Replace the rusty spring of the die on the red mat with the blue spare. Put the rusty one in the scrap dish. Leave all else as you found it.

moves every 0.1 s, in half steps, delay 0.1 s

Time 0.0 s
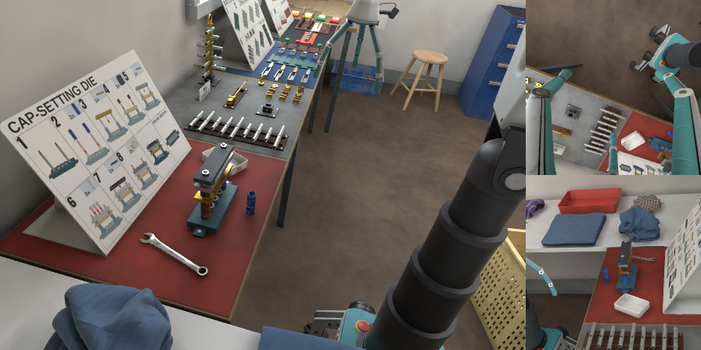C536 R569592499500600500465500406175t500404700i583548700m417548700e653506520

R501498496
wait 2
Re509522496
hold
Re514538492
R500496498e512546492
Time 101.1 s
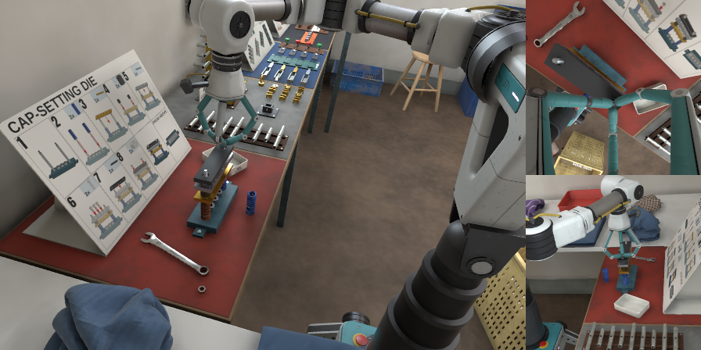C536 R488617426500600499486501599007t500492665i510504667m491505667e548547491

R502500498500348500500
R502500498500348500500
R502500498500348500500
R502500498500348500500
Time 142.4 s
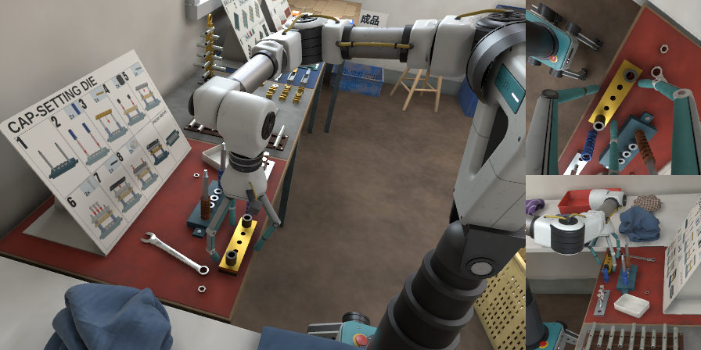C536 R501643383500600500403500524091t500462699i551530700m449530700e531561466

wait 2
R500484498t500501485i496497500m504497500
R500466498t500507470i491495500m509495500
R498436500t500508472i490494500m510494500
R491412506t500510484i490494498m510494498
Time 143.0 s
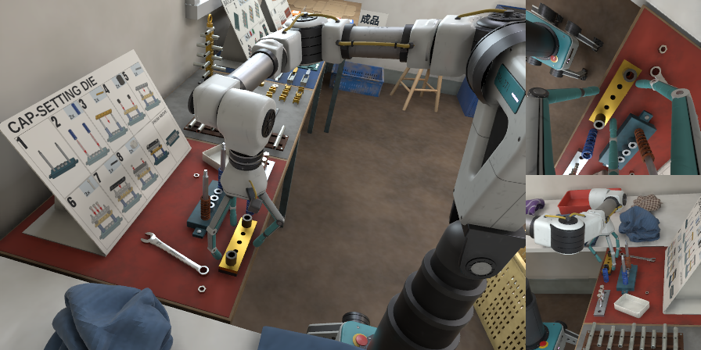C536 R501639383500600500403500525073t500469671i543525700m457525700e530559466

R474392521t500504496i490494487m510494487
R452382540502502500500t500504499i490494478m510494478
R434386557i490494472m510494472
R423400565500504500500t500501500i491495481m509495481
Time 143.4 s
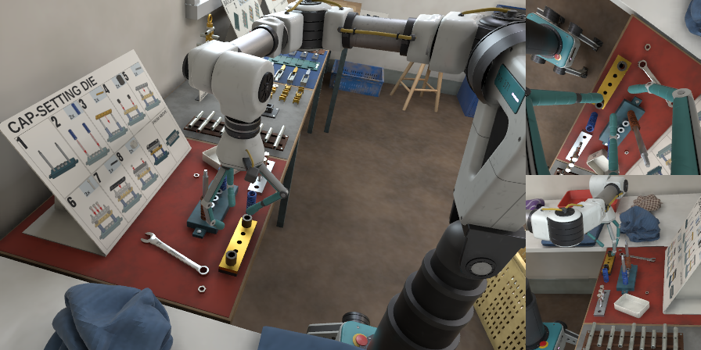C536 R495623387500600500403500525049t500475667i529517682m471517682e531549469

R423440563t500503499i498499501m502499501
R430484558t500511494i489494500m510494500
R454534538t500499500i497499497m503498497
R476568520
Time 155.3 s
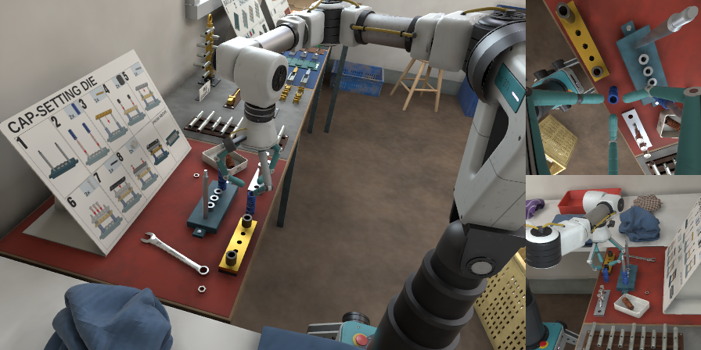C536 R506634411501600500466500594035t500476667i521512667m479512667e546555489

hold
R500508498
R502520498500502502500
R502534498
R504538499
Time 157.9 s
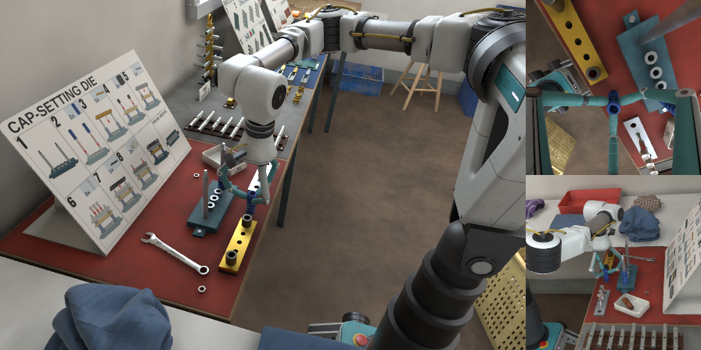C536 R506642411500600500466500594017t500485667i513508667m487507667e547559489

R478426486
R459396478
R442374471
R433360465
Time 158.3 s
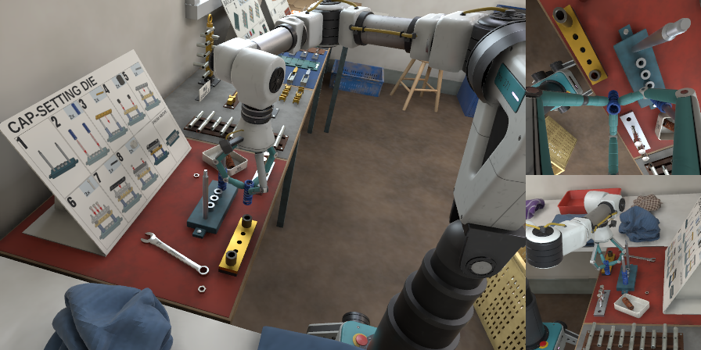C536 R502630409500600500466500594017t500485667i514508667m487507667e543553486

R430358462
R424372459
R424394459
R437436468
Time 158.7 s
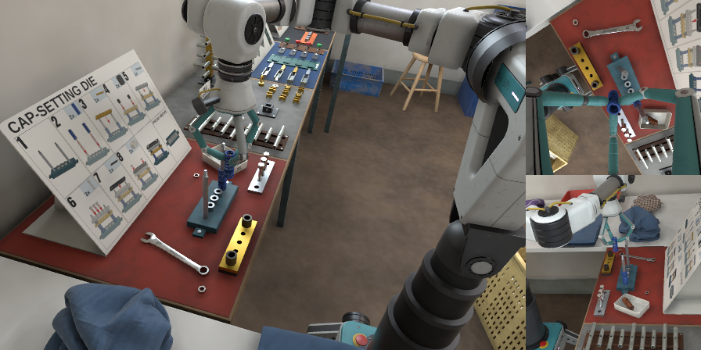C536 R489608403500600500466500594017t500485667i514508667m487507667e535542476

R456476475
R474500487
R487506492
R495504495
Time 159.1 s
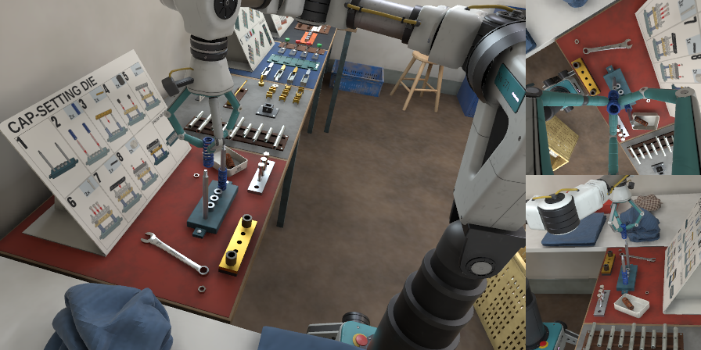C536 R482603399500600500466500594017t500485667i514508667m487507667e532540471

R499500496
hold
R500498498
hold
hold
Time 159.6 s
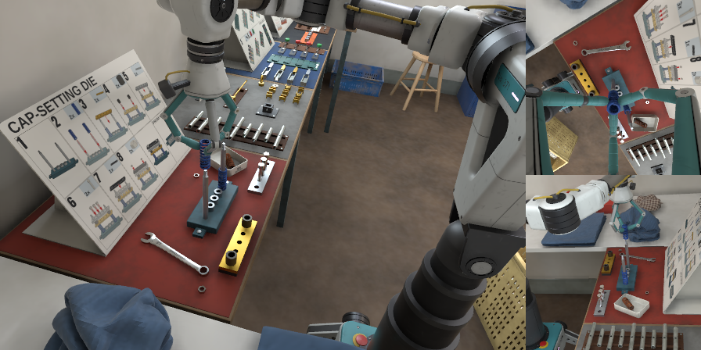C536 R481604399500600500466500594017t500485667i514508667m487507667e532541471

R502506498
R502514498
R500522498498498500500
R500524498
R501526496e502510502
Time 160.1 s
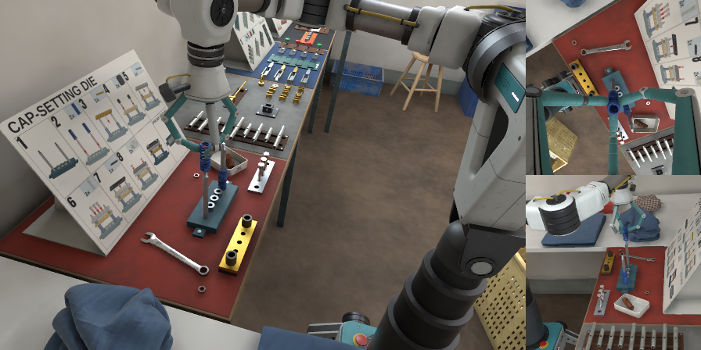C536 R481606399500600500466500594017t500485667i514508667m487507667e532542472

R503528496
R503536496
R502548498
R500564498
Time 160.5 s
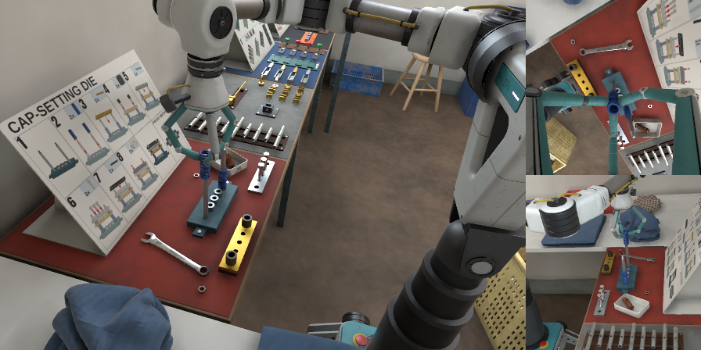C536 R481612399500600499465501594017t500485667i514508667m487507667e532545472

R500576498
R503588496
R502592498i494498497
R500588498
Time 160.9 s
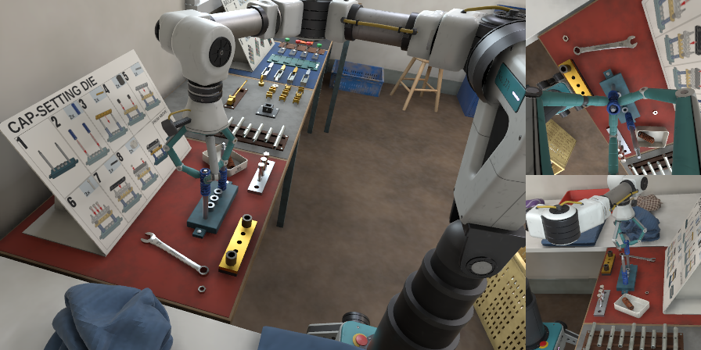C536 R481625399500600499465501594017t500485667i513508667m487507667e533552472

R500576498
R500554498
R503536496
hold
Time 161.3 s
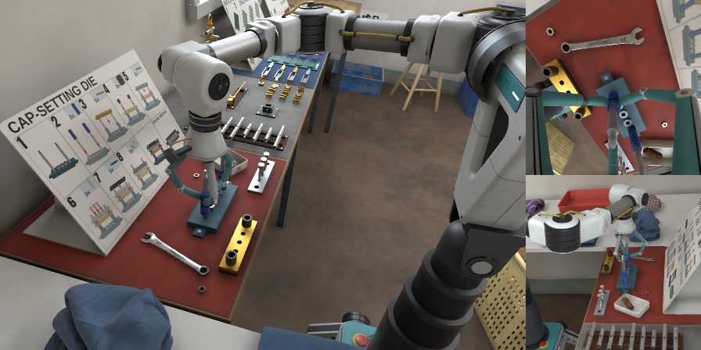C536 R481637399500600499465501594017t500485667i513509667m487507667e533557471

hold
R500500498
hold
hold
hold
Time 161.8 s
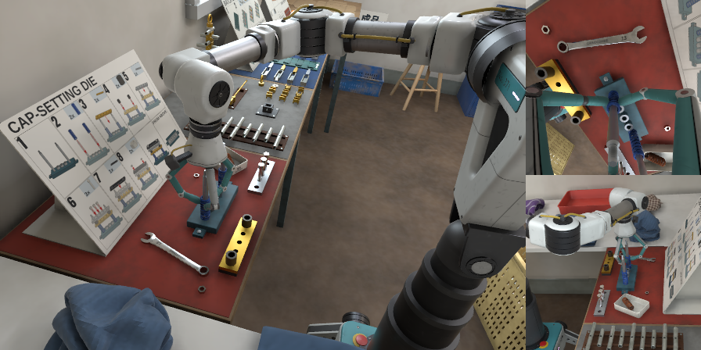C536 R481639399500600499465501594020t500484667i514509668m486508667e533558471

Rt500502499i498498499m503499499
Rt500501500i500500501m501500500
Rt500499500i501501500m499500500
Rt500498500i501501500m499501500
Rt500497500i502501500m498501500
Rt500497500i502501500m498502500
Rt500492500i507504500m493504500
Rt500488502i511506502m489507502
Rt500484517i515508517m486508517
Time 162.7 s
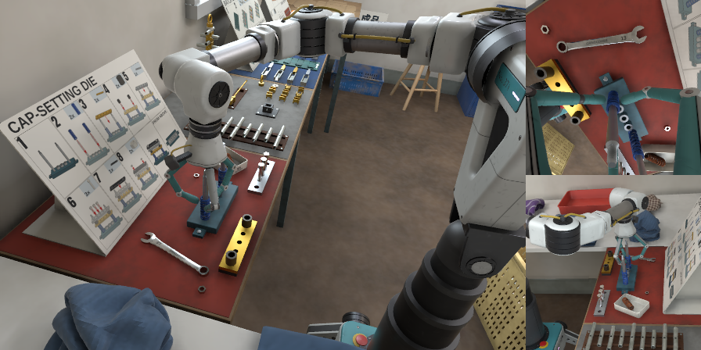C536 R481639399500600499465501594037t500474668i521513668m479512668e533558471

Rt500483532i511505528m485509532
Rt500488526i505502523m489506526
Rt500495512i505503514
hold
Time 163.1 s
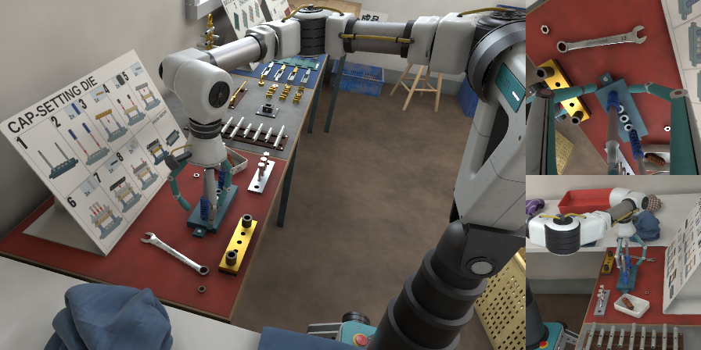C536 R481639399500600499465501594071t500457699i534520697m462522699e533558471

hold
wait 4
R502488498
R502472498
R502450498
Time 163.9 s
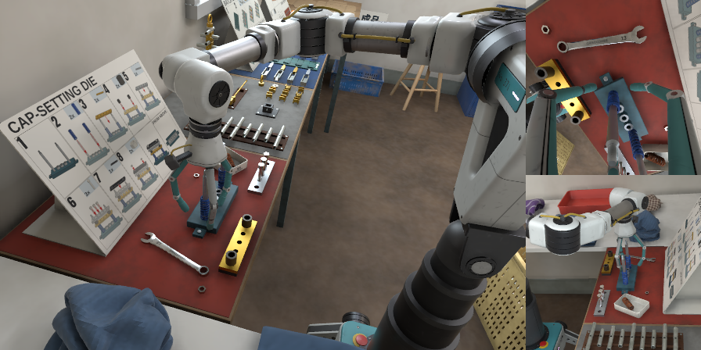C536 R481638399500600499465501594074t500457699i537522699m462522699e533557471

R502432498
R500418498
R501412496
R500412498
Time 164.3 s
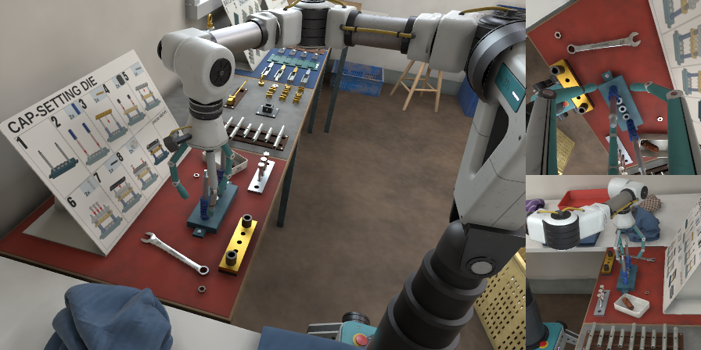C536 R481626399500600499465501594074t500457699i537522699m462522699e533551472

R503414496
R510428490502488500500
R529452475502462500500
R549492456502430500500
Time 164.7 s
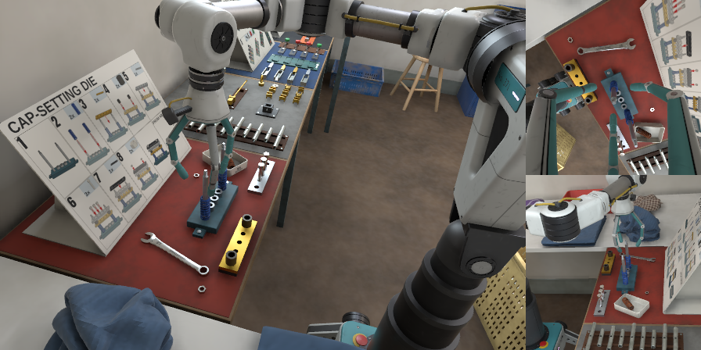C536 R482613398499600500459500591074t500457699i537522699m462522699e532545472

R570536440500402498500
R580574432500388498500
R580596430500386498500
R566594441500404500500
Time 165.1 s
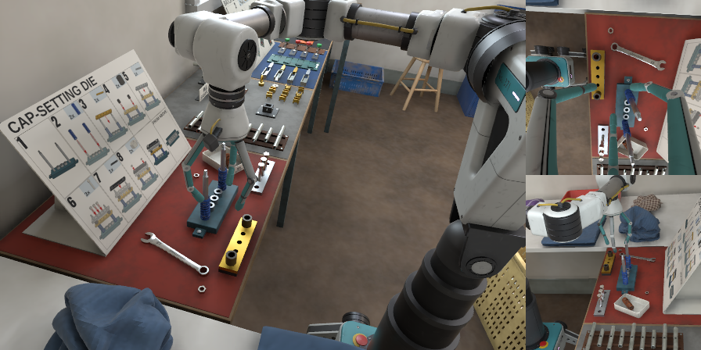C536 R494623388500600500415500553074t500457699i537522699m462522699e531550469

R549576458500432500500
R529550477500462500500
R512526488
hold
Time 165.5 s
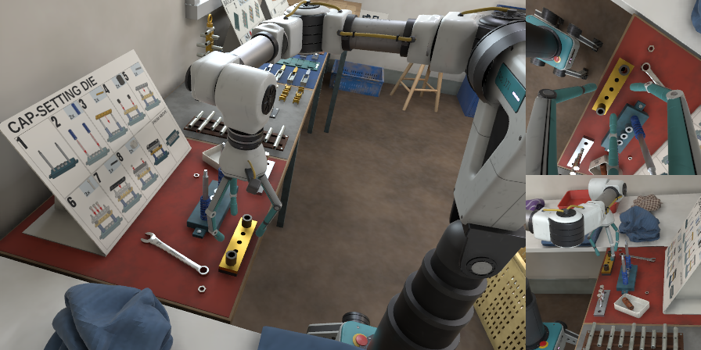C536 R500633383500600500403500525074t500457699i537522699m462522699e530555466

hold
hold
hold
Rt500506500i513507500m487508500
hold
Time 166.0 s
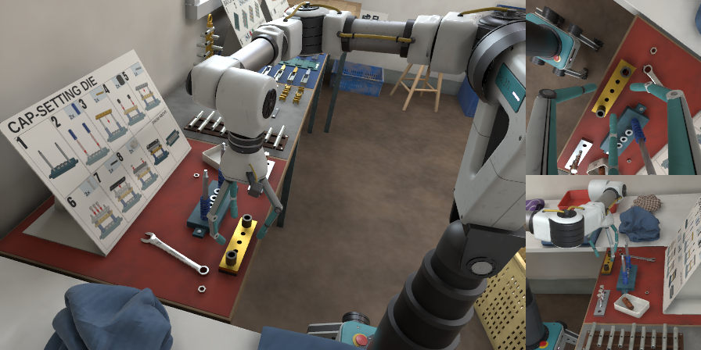C536 R500634383500600500403500525077t500458699i540523700m460523699e530556466

Rt500504500m490506500
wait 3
R502498498
hold
hold
R500510498
R500524498
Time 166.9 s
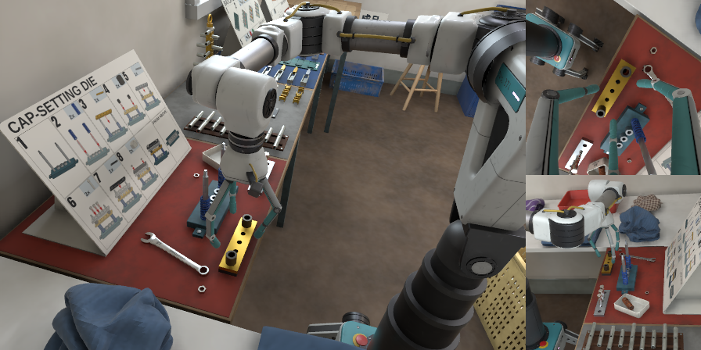C536 R500634383500600500403500525089t500462699i550529699m450529699e530556466

R502538500
R502544500
R502538498
R502530498
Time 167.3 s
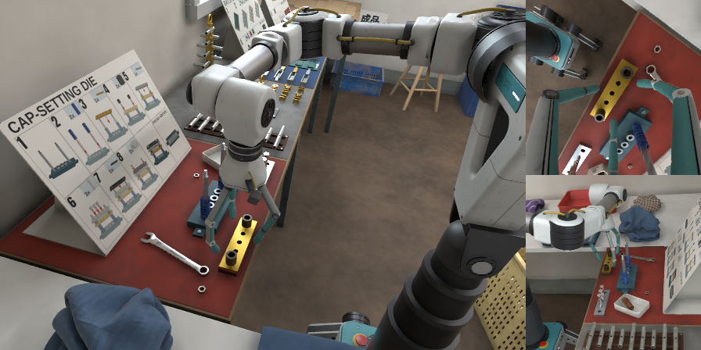C536 R500640383500600500403500525089t500462699i550529699m450529699e530559466

R500518498
R500510498
R500504498
hold
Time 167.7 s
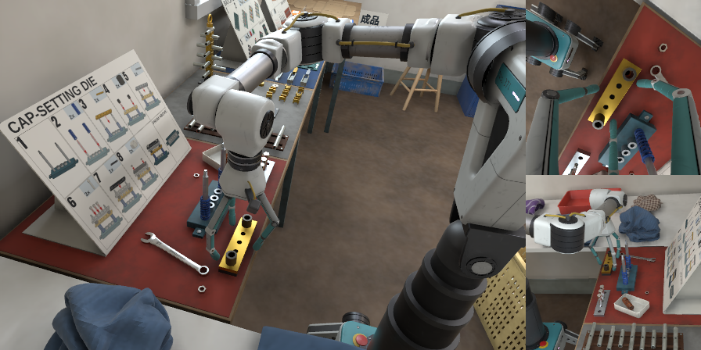C536 R500643383500600500403500525089t500462699i550529699m450529699e531561466

hold
hold
Rt500514501i479488500m520488500
Rt500523496i481489501m518489501
Rt500527493i476486497m524486497
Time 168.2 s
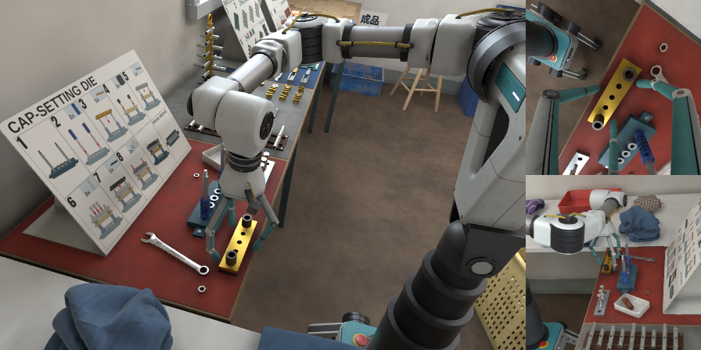C536 R500643383500600500403500525068t500470700i539523700m460523700e531561466

Rt500527492i476486495m524486495
R500498498t500527491i479483495m522484495
Rt500526491i487484497m512484497
Ri496485498m503485498
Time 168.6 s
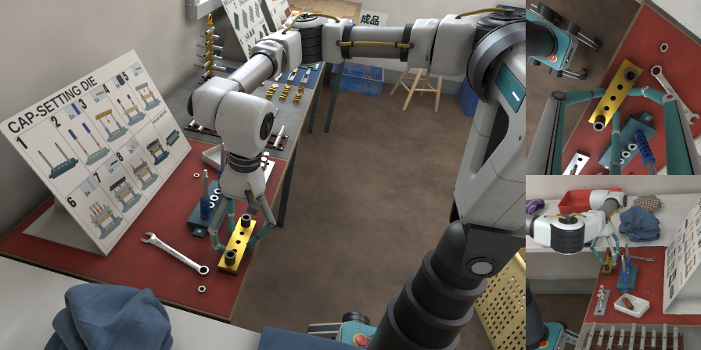C536 R500644383500600500403500525047t500477698i525522699m475522699e531561466

Rt500526491i499485499m500486499
Ri501485499m498486499
hold
hold
